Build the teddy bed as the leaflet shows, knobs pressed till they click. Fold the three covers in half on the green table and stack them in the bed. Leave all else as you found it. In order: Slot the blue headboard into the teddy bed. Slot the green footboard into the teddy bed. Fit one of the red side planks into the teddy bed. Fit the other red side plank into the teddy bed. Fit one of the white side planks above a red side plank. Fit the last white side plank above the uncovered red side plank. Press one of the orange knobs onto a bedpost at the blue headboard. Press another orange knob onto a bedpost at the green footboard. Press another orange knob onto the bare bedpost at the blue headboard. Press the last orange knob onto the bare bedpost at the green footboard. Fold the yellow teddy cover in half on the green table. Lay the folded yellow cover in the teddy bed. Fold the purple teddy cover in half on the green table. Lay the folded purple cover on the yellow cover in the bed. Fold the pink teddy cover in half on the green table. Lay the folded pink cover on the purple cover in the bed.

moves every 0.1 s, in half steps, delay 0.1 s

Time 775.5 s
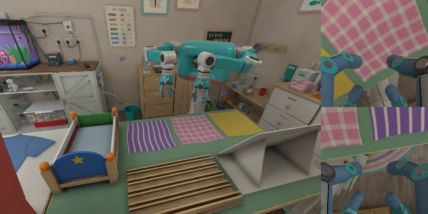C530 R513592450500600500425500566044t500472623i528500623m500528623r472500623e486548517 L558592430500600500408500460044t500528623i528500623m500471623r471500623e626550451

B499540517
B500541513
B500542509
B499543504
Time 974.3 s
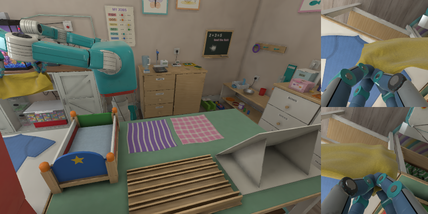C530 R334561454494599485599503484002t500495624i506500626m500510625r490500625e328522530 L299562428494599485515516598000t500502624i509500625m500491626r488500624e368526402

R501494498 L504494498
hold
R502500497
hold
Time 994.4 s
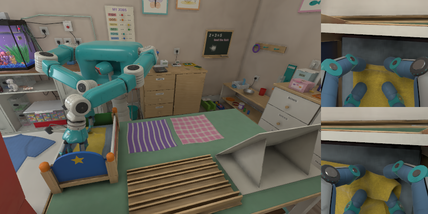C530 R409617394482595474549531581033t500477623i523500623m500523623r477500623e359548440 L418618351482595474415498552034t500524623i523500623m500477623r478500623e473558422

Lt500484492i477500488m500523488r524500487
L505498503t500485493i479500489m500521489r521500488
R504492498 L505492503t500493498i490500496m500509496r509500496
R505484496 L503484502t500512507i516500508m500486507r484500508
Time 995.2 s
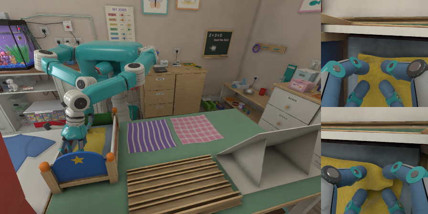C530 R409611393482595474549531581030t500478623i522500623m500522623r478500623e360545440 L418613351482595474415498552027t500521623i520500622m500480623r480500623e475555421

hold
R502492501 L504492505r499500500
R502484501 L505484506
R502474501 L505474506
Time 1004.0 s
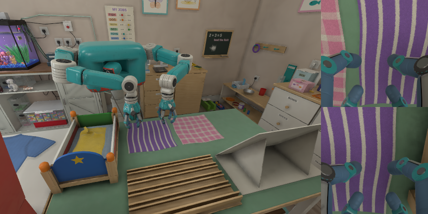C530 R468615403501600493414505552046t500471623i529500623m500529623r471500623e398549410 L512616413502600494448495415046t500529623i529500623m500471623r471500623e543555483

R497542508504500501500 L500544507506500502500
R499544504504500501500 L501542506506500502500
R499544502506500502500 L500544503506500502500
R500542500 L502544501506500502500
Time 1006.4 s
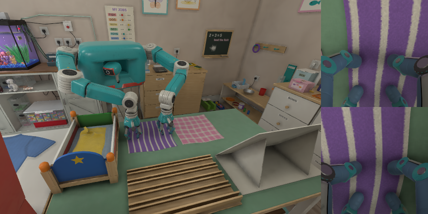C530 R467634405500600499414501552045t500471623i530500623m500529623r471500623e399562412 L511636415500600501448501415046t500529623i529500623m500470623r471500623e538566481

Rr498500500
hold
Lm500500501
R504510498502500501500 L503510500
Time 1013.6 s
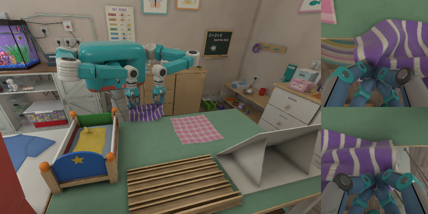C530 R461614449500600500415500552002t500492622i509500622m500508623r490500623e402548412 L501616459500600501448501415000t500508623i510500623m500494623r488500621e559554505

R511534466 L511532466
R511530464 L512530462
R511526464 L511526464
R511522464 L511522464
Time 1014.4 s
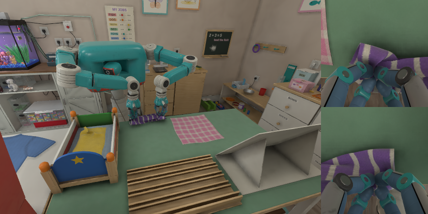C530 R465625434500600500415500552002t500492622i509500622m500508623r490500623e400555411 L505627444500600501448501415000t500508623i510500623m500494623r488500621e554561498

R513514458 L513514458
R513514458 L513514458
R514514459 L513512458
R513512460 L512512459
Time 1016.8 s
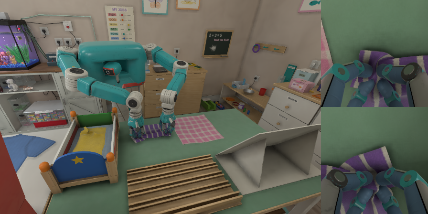C530 R473631402500600500415500552016t500484622i514500621m500514622r485500622e406561415 L513633412500600501448501415016t500516622i515500622m500487621r484500621e536565479

Rm500504500r496500501 Lt500502501m500495501r496500501
Lt500499500i501500500
Lm500501500
Lr501500500
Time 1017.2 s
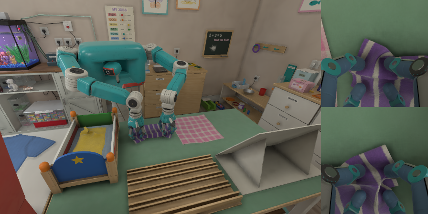C530 R473631402500600500415500552035t500476623i524500623m500524623r476500623e406561415 L513633412500600501448501415036t500524624i524500623m500475623r476500623e536565479

R503502500 L501502498
R503496500 L501496498
R504486498 L503488500
R504478498 L503478500
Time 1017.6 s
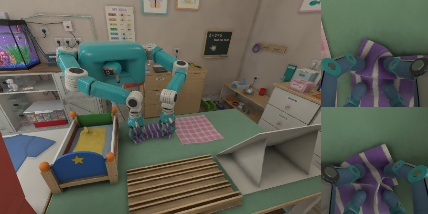C530 R473631402500600500415500552035t500476623i524500623m500524623r476500623e405560415 L513632411500600501448501415034t500524623i524500623m500476623r476500623e536564479

R504470498 L503470500
R504466498 L502466501
R503466500497500500500 L502466501497500500500
R503470507491500499500 L501470506491500499500
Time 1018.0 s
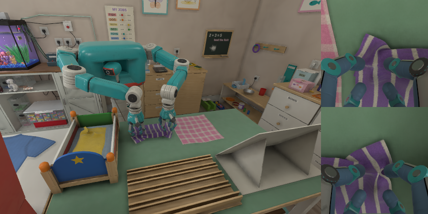C530 R473624402500600500415500552035t500476623i524500623m500524623r476500623e405556414 L513626412500600501448501415034t500524623i524500623m500476623r477500623e538561479

R500474514483500496500 L498474516483500496500
R497478525481500496500 L496476527481500496500
R495480535481500496500 L493480537481500496500
R494484540483500496500 L491486540482500497500
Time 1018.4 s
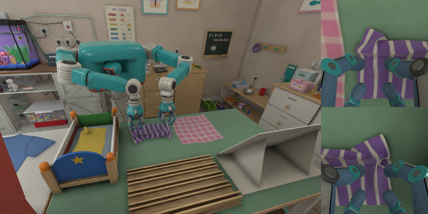C530 R472617405502599489415507552035t500476623i524500623m500524623r476500623e402550412 L512619414503599490447493415034t500524623i524500623m500476623r477500623e544557485

R493490537485500497500 L492490539484500498500
R495494531490500498500 L494494530488500499500e516486519
R498498520494500498500 L497498522493500500500
R499502509496500499500
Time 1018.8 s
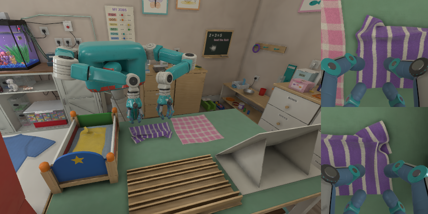C530 R470614413506597478415516550035t500476623i524500623m500524623r476500623e400545411 L510615423505597478447483417034t500524623i524500623m500476623r477500623e552555493

hold
L503504500500500500500
hold
hold
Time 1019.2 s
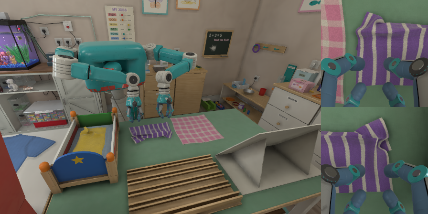C530 R469614414506597476415518550035t500476623i524500623m500524623r476500623e400545411 L510615424505597476447482417034t500524623i524500623m500476623r477500623e552554494

R503508502504500501500t500496500i504500500m500504500r496500500 L502510504504500501500t500504500i504500500m500496500r496500500
R503516507508500503500t500495500i505500500m500506500r494500500 L501516506509500501500t500506500i505500500m500494500r494500500
R499524512512500504500t500495500i505500500r495500500 L500524510510500502500
R498532513515500503500 L500532514515498503500
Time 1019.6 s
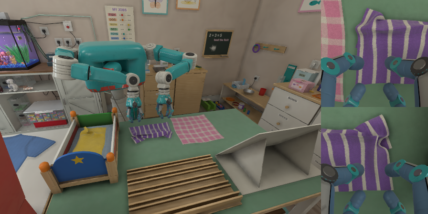C530 R469615415505598479415516551040t500473623i527500623m500526623r474500623e400546411 L510616425505598479447485416040t500527623i527500623m500474623r474500623e552555494

R498538513518500505500 L500540514519498504500
R498542513520498507500 L499544512521500505500
R499546509519498504500 L501546508521500505500
R500546503518500503500 L501546506519500504500
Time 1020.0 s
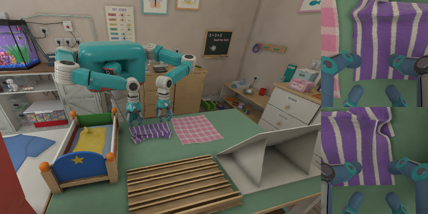C530 R468622418501600491414506551046t500471623i529500623m500530623r471500623e400552411 L509624428502600492448494415046t500530623i529500623m500470623r471500623e550558492

R503542500510500502500 L502542501512500504500
R503536500503500502500 L503538500
R503530500 L503530500
R503522500 L503522500
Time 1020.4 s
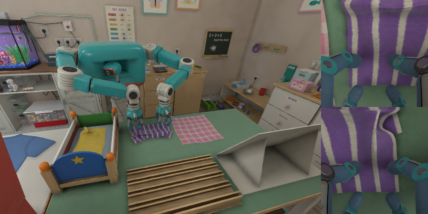C530 R468631419500600500414500552046t500470623i530500623m500530623r471500623e400558412 L509632429500600502448501414046t500530623i529500623m500470623r471500623e547563489

hold
R503506500 L503506500
hold
hold
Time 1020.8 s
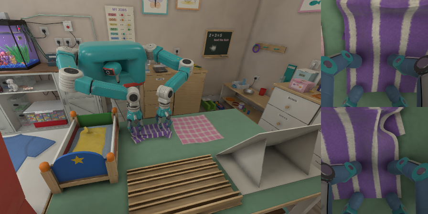C530 R468633419500600500414500552046t500470623i530500623m500530623r471500623e401560412 L509635429500600501448501414046t500530623i529500623m500470623r471500623e547564489

L503504500
R503508500 L503508500
R503510500 L503510500
R503510500 L503510500
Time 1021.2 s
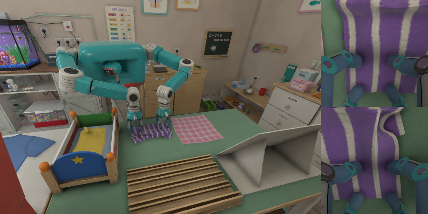C530 R468634419500600500414500552046t500470623i530500623m500530623r471500623e401560412 L509635429500600501448501414046t500530623i529500623m500470623r471500623e547565489

R504510498 L503510500
L503510500
hold
R504510498r499500500 L503512500
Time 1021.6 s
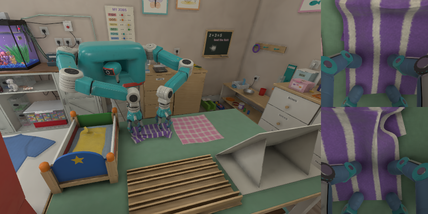C530 R468634419500600500414500552046t500470623i530500623m500530623r471500623e401560412 L509636429500600501448501414046t500529623i529500623m500470623r471500623e547565489

hold
L503510500
Li501500500
Rm500500501 Lm500501500
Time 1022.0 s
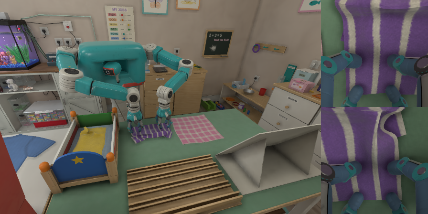C530 R468634419500600500414500552046t500471623i530500623m500530623r471500623e401561413 L509636429500600501448501414046t500529623i529500623m500470623r471500623e547565489

Li501500501r499500500
Li501500501
Rr499500501
hold
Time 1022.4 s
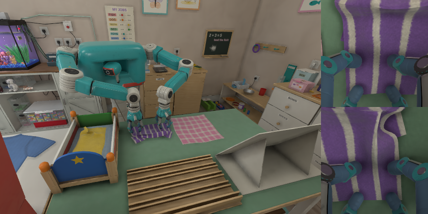C530 R468634419500600500414500552046t500471623i530500623m500530623r471500623e401561413 L509636429500600501448501414045t500529623i529500623m500471623r471500623e547565489

R504510498500500503500 L503510500500500500500
Li502500501
Rr498500501
Rt500505500i495500500m500494500r504500500 Lt500496500i495500500m500505500r504500500
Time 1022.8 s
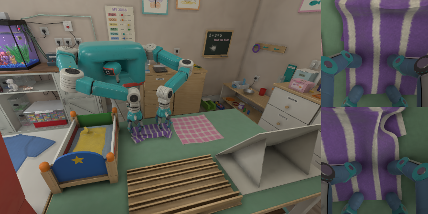C530 R468634419499600500414499552046t500471623i530500623m500530623r471500623e402561413 L509636429500600500448500414045t500529623i529500623m500471623r471500623e547565489

R504508498r505500500 L501510498
Rt500505500 Lt500495500i495500500r504500500
R504510498t500505500i495500500m500494500r505500500 L500510500t500495500i495500500m500505500r504500500
R506510499t500505500i495500500m500494500r505500500 Li495500500m500505500r504500500
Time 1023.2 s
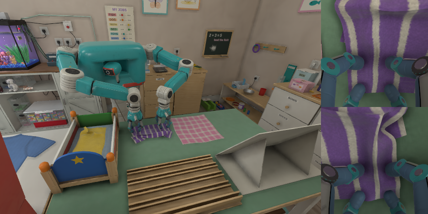C530 R468634419499600500414499552037t500475623i526500623m500525623r474500623e402561413 L509636429500600500448500414038t500526623i525500623m500475623r473500623e546565489

Rt500505500 L500510500t500496500i495500500r504500500
Rt500505500i495500500m500494500r505500500 L500510500t500495500i495500500m500505500r505500500
R504510498t500505500i495500500m500495500r505500500 L500512500i495500500m500505500r505500500
R506510499t500505500i495500500m500495500r505500500 L500512500t500495500i495500500m500505500r505500500
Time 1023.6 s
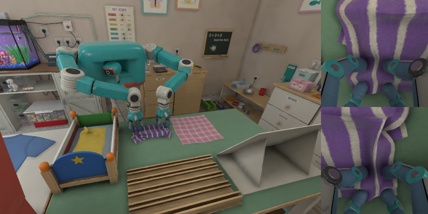C530 R469634419499600500414499552026t500480623i521500623m500519623r478500623e402561413 L508636429500600500448500414030t500522623i521500623m500479623r477500623e546565489

Rt500506500i495500500m500495500r505500500 L500510500t500495500i495500500m500505500r505500500
Rt500506500i495500500m500495500r505500500 Lt500495500i494500500m500505500r505500500
R503510500t500506500i495500500m500495500r505500500 L502512501t500494500i494500500m500505500r506500500
R503510500t500501499i495500500m500495500r505500500 L502512501t500494500i494500500m500505500r506500500
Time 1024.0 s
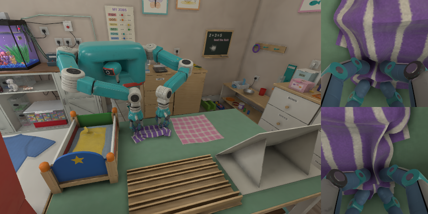C530 R469634420499600500414499552016t500485624i516500623m500514623r483500623e402561413 L507636429500600500448500414021t500518624i517500624m500484623r482500623e546565488

Ri495500500m500495500r506500500 L502510501t500497499i493500499m500505500r506500500
R503512500t500499499i494500500m500494500r506500500 L502512501t500500499i493500499m500505500r506500500
R504510498i494500500m500494500r506500500 L500512500i496500499m500506499r507500499
Ri493500499m500498499r501500499 L500512500i497500499m500507499r508500499
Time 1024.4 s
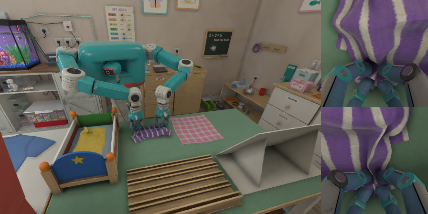C530 R470634420499600500414499552010t500486623i511500624m500509624r487500624e403561414 L507635429500600500448500414014t500514623i513500625m500487624r486500625e546565488

Ri492500499 Lm500508499r503500498
R504512498t500502499i494500497m500494497r506500497 L502512501t500496499i491500496m500507496r508500496
Rt500505498i490500494m500488494r512500495 Lt500493497i485500493m500512493r513500493
Rt500508496i485500491m500483491r516500492 L503512500t500491496i483500491m500514491r515500492
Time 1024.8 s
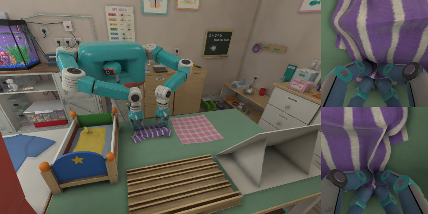C530 R470634420499600500414499552011t500486623i509500625m500510624r488500624e403561414 L507635429500600500448501414012t500514623i514500625m500489625r488500624e546565488

Rr514500493
Ri486500492 Lm500512493
hold
R503508500t500508496i480500487m500478487r519500489 L503508500t500489494i478500487m500518489r520500488
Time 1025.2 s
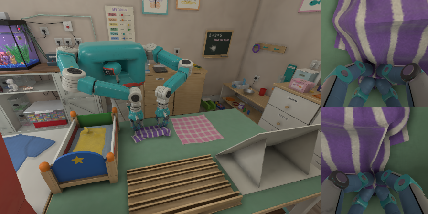C530 R470634420499600500414499552006t500490621i509500624m500509624r491500623e403561414 L507635429500600500448500414009t500513622i512500624m500491623r489500624e546565488

R503502500t500512493i475500482m500473482r524500484 L503502500t500485491i473500482m500523484r525500483
R502494497i474500482m500472481 L504494501r526500483
R501486496501500498500 L506486499i473500482m500523484r525500483
R501478496r524500484 L506478499
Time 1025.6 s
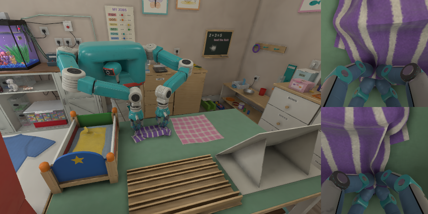C530 R470633420499600500414499552004t500491621i509500624m500509624r491500623e403560414 L507634429500600501448501414007t500512622i512500624m500492623r490500623e546564488

R502472494501502498500t500511493 L505474496500502500500
R504470491 L506472495
R504472488 L507472490
R504472483 L508472486
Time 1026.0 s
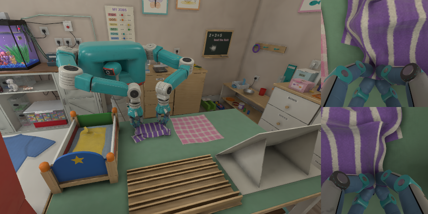C530 R470627419500600501415500552004t500491621i509500624m500508624r491500623e401557412 L507628428500600500448500415006t500511622i512500624m500492623r490500623e547561488

R507472480 L508472481
R506476477 L508476479
R507482476 L508482479
R508486474 L510486475
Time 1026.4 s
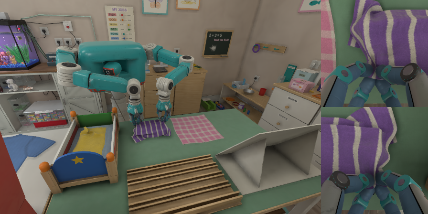C530 R470620415500600501415500552004t500491621i509500624m500508624r491500623e401553412 L508622424500600501448500415006t500511622i512500624m500492623r490500623e546558486

R510490473 L510490473
R509492470 L511492471
R511494466 L511494466
R511496464 L511496466
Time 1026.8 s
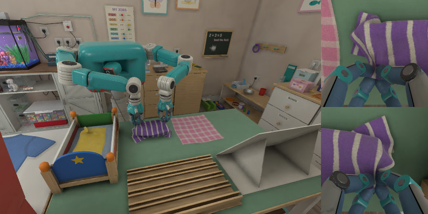C530 R472617409500600501415500552004t500491621i509500624m500508624r491500623e402552412 L510618419500600501448500415006t500511622i512500624m500492623r490500623e543556483

R511498464 L511498466
R511502464 L511502466
R511508464 L511508464
R511514464 L511514464
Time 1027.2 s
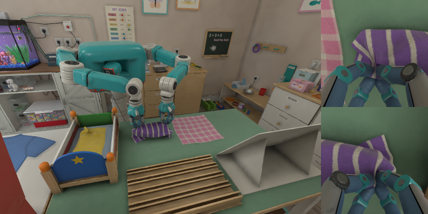C530 R474616402500600501415500552004t500491621i509500624m500508624r491500623e405552414 L512617411500600501448501415006t500511622i512500624m500492623r490500623e538556479

R510520468 L510518468
R508524479 L508522481
R503526492 L505526493
R500528503 L502528504
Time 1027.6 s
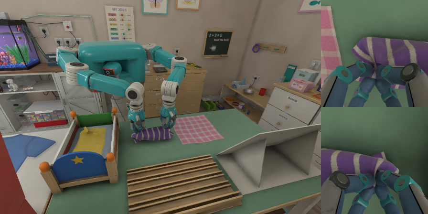C530 R475619396500600501415499552004t500491621i509500624m500508624r491500623e408554416 L513620405500600501448500415006t500511622i512500624m500492623r490500623e532557475

R501528508 L502528511
R501526513 L502526514
R499522512 L501520513
R500516507 L500514510
